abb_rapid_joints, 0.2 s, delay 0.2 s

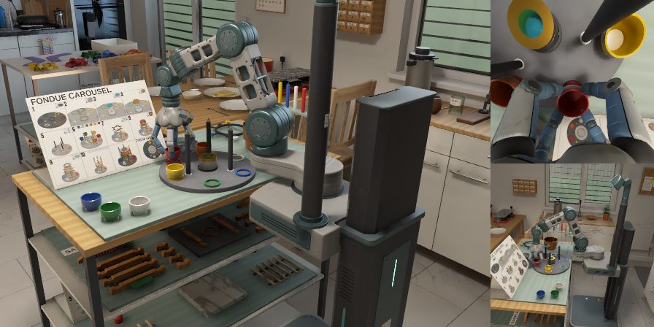R joints -19 1 18 107 0 55 -31, 567 176 77, 0 0 -100, 64 77 0, 50, tips 0 -34 157, 35 0 157, 0 35 157, -34 0 157. Torso joints 588. Base. Camera -762 990 673, 70 -60 -39, -65 -76 1
MoveAbsJ [-19.5,0.5,17.7,107.2,-0.1,54.8,-31.4], vmax, fine, tool0;
g_MoveTo 50.4;
Set_thumb [0.0,-34.1,156.7];
Set_index [35.3,0.0,157.1];
Set_middle [0.0,35.3,157.2];
Set_ring [-34.2,0.0,157.0];
Set_torso [587.6];
Set_base [0.0,0.0,0.0];

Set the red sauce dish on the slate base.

MoveAbsJ [-19.5,0.5,18.1,107.7,-0.1,54.0,-31.4], vmax, fine, tool0;
g_MoveTo 35.7;
Set_thumb [0.0,-22.9,153.0];
Set_index [17.7,0.0,150.4];
Set_middle [0.0,16.8,150.2];
Set_ring [-17.2,0.0,150.5];
